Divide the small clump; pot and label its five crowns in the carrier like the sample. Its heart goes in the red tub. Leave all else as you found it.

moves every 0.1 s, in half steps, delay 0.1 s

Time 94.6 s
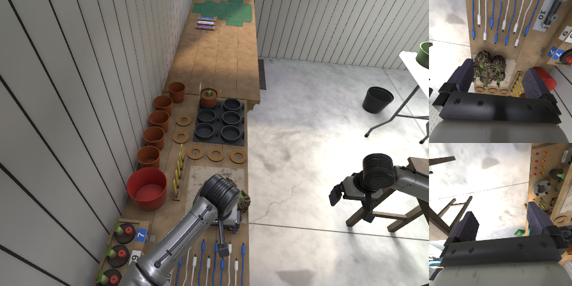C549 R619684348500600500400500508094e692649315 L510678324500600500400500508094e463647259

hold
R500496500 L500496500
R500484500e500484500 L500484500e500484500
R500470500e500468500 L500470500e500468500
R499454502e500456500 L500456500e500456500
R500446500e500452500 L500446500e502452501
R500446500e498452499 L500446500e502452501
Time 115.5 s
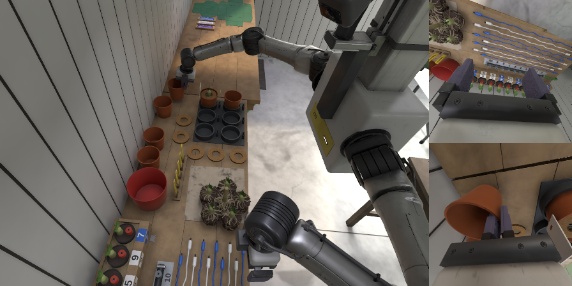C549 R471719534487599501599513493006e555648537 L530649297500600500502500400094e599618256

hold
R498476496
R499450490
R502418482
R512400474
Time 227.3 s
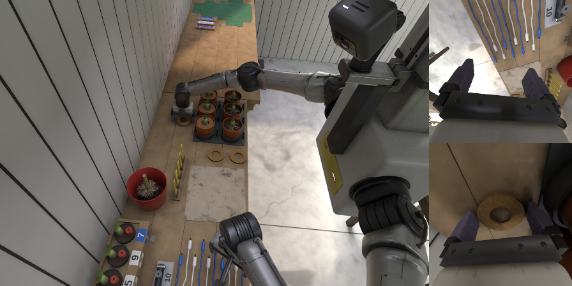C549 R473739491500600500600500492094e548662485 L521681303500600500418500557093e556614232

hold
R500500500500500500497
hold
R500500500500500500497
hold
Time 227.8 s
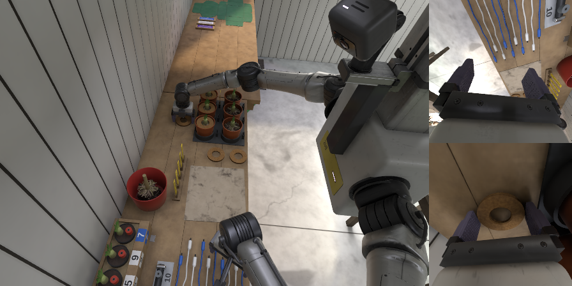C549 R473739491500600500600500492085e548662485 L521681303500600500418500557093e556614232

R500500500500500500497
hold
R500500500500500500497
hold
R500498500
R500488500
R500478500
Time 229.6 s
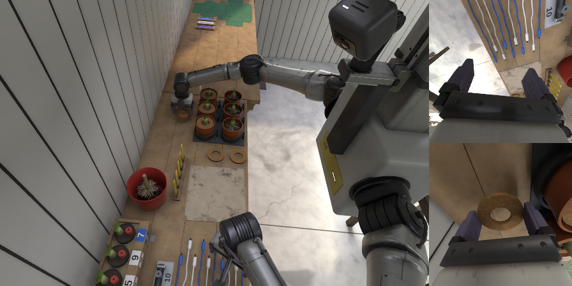C549 R472725494500600500599500486082e550654490 L521681303500600500418500557093e556614232

R523402544500524500500
R541406546500526500500
R556416546500526500500
R571430545498524499500
R586444540498524499500
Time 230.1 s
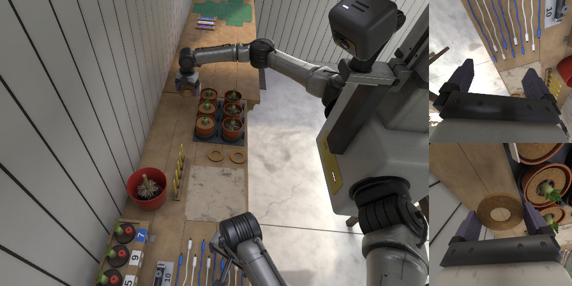C549 R480700506499600500593501464082e561642502 L521681303500600500418500557093e556614232

R596460537498524499500
R603476532501524498500
R608490529501524498500
R610500525498524499500
R610510522498524499500
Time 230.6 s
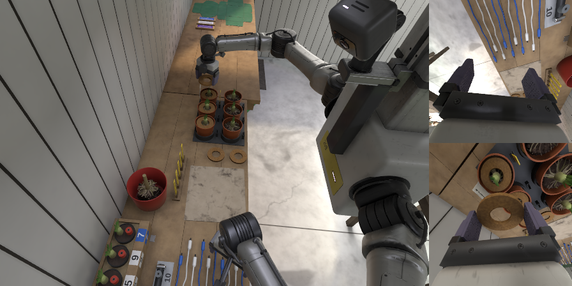C549 R504690515500600501583501445082e586637515 L521681303500600500418500557093e556614232

R608520519498524499500
R605530515500524500500
R599538513500524500500
R575544509498520499500
R547546505498512499500
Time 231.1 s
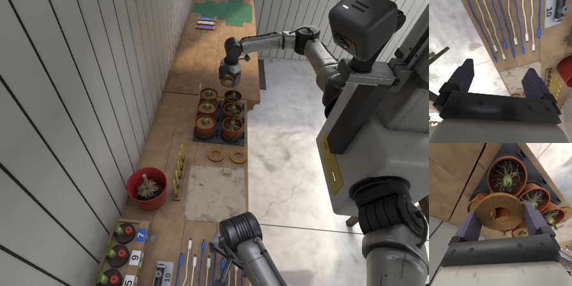C549 R532696519500600501570501428082e612635520 L521681303500600500418500557093e556614232

R521550502500506500500
R506554502
R500554500
R498552499
R500548500
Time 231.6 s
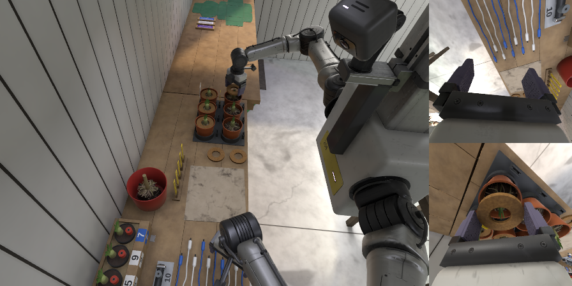C549 R538708520500600500565500424082e615636520 L521681303500600500418500557093e556614232

R500542500500500500512
R500526500
hold
hold
hold
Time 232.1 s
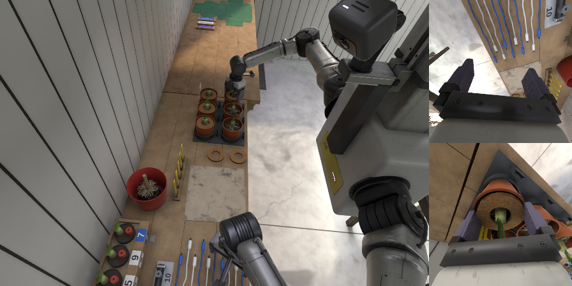C549 R538718520500600500565500424087e613638520 L521681303500600500418500557093e556614232

hold
hold
hold
R500476500
R499450497
R494428484500502500500
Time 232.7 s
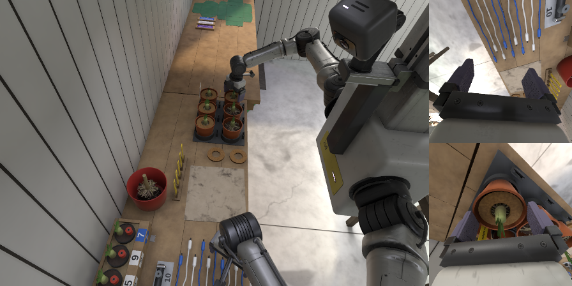C549 R538716520500600500565500424094e613637520 L521681303500600500418500557093e556614232

R488420463500506500500
R482430433500508500500
R476450410500508500500
R471470395498508499500
R469482391498508499500
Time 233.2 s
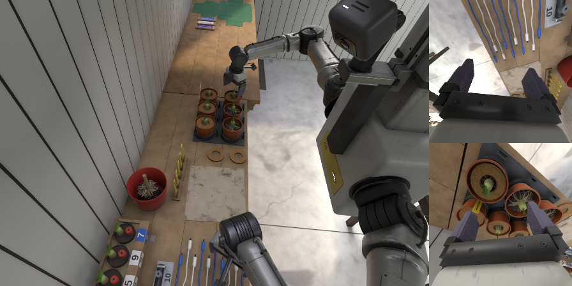C549 R535699508500600500561501421094e614635520 L521681303500600500418500557093e556614232

R470492389500508500500
R470500389500508500500
R470508389500508500500e427516487
R471514392498508499500e418514482
R471520392498508499500e417522476
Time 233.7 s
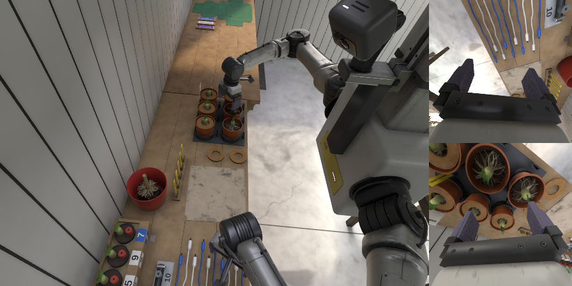C549 R527697479500600501555500417094e598639518 L521681303500600500418500557093e556614232

R471528395500508500500e413530469
R471536395499508502500e415530465
R472546397499506502500
R476554405500508500500
R478566414500508500500
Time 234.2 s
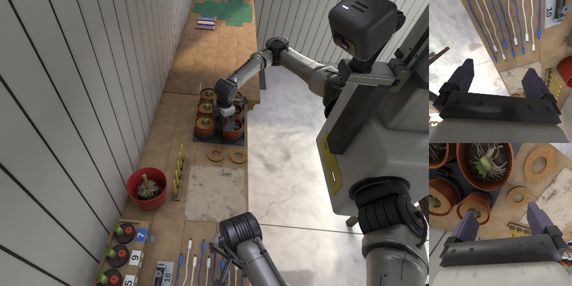C549 R520705452500600500549500413094e576646510 L521681303500600500418500557093e556614232

R480580432500508500500
R487588451498506499500
R493576474499506502500
R498554492
R500528500
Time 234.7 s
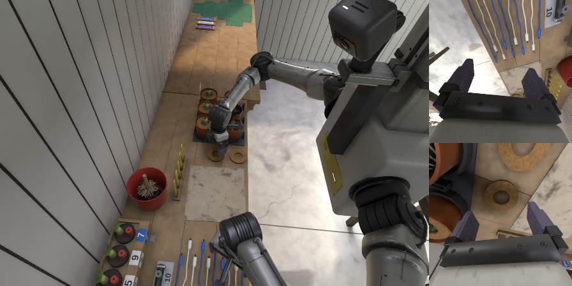C549 R515724436500600500544500410094e563659500 L521681303500600500418500557093e556614232

hold
hold
hold
hold
R500514500
R498528499e494504494
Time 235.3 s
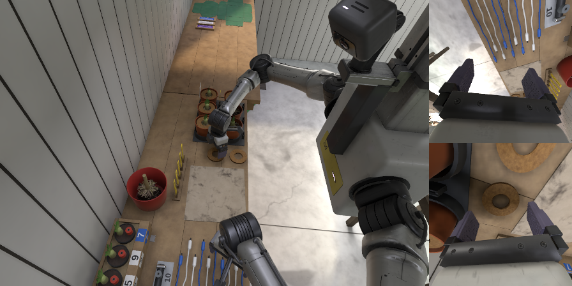C549 R515728436499600500543500410094e563660499 L521681303500600500418500557093e556614232

R498540499499500497500e494510491
R498540499
R500538500
R501530498
R499518502
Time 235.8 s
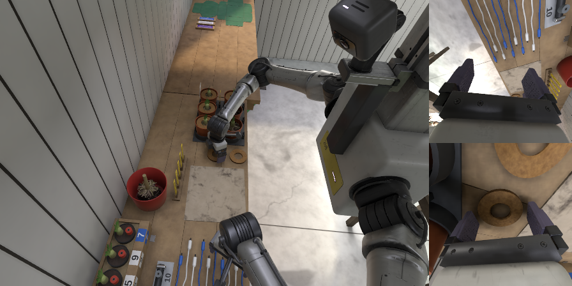C549 R515738436501600500543500410094e562664497 L521681303500600500418500557093e556614232

hold
R500500500
R500500500500500500497
hold
R500500500
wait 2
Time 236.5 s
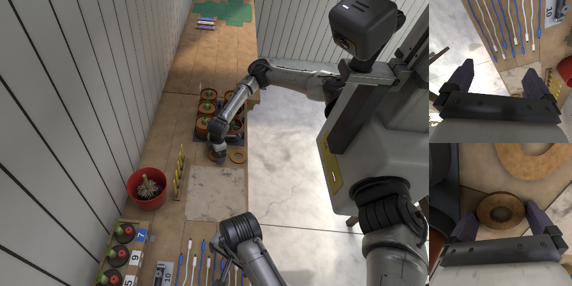C549 R515739436501600500543500410093e562665496 L521681303500600500418500557093e556614232

R500500500500500500497
hold
R500500500500500500497
hold
R500500500500500500497
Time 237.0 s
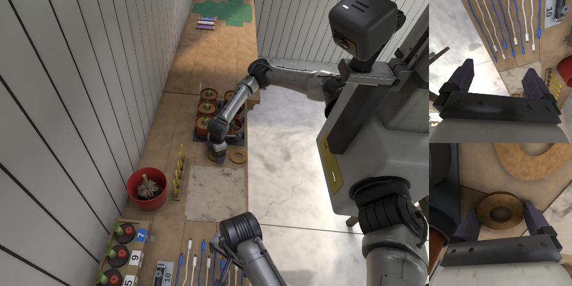C549 R515739436501600500543500410085e562665496 L521681303500600500418500557093e556614232

hold
R500500500500500500497
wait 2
R500498500
R500488500
R500478500
R500470500
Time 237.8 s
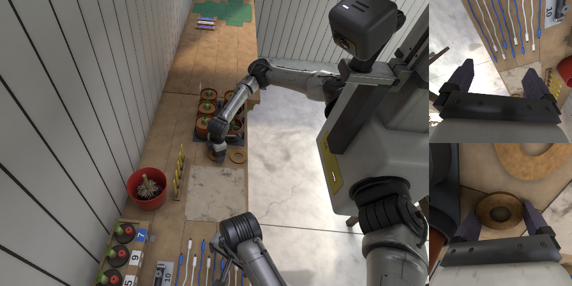C549 R515738436501600500543500410082e562664497 L521681303500600500418500557093e556614232

R500470500
R500480500
hold
hold
hold
